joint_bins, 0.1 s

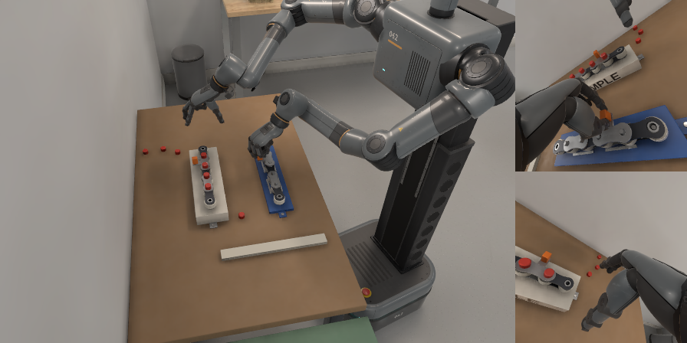R joints 38 74 -57 103 36 -61 79, 620 -366 153, 0 -1 -100, 90 -44 0, 96, tips 16 -12 122, 29 105 124, 6 107 125, -13 40 66. L joints 50 -3 -80 75 9 -84 93, 486 -199 71, 2 0 -100, -100 -3 -2, 3, tips 17 -33 122, 25 -61 124, 6 -45 63, -14 -43 56. Torso joints 781. Base. Camera 942 764 1012, -30 -66 -69, -90 43 -2

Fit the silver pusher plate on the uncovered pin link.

130 123 126 116 130 138 116 228 128 135 129 128 123 128 128 124 128 128 128 128 130 128 125 126 130 130 130 0 127 130 129 128 126 129 128 128 128 128 128 128 128 128 128 128
